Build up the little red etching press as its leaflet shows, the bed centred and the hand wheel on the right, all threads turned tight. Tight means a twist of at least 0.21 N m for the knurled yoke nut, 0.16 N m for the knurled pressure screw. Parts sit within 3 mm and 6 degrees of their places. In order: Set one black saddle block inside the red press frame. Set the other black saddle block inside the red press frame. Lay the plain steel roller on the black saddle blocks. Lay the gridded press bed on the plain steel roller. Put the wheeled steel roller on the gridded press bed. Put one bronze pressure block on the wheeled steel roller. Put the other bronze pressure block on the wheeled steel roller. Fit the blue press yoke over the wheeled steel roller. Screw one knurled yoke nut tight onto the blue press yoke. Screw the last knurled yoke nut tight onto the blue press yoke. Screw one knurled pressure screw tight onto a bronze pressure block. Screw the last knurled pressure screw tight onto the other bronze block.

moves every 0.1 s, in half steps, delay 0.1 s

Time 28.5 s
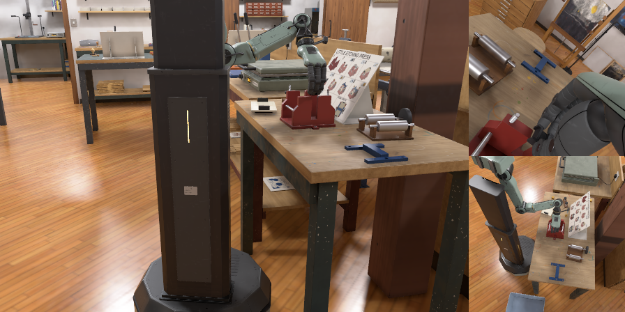C519 R578567650500600500520499402018t519536650i527572650m506572650r484588646e489536658

R500500500t502513495
Rt503516495
R500498497504498505500t503520494
R502496493508496509500t504524493
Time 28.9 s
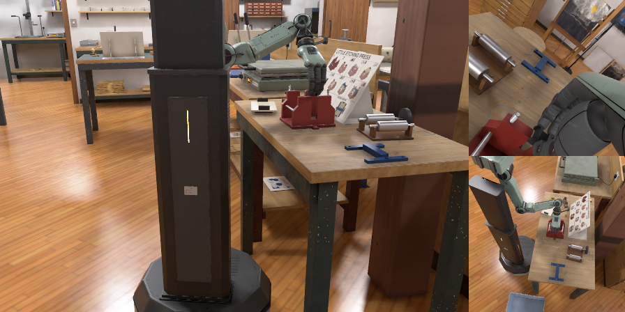C519 R578567649499600501520501402017t519537649i527573650m506573650r484588646e489536658

R503494492509494511500
R503494492509494511500
R502496496507496508500
R500498500503498503500
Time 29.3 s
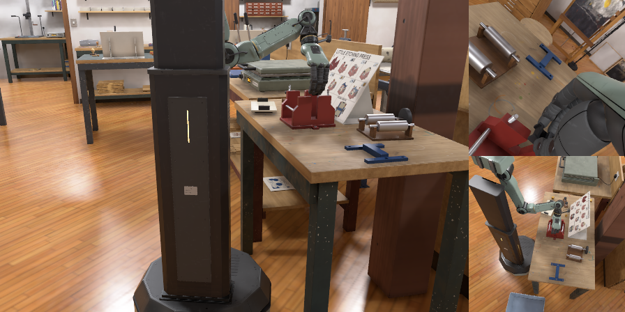C519 R579566648491599507524509403016t520540648i527576651m506575651r484588646e493535657

hold
hold
R498498501494498500500
R498500504490496498500
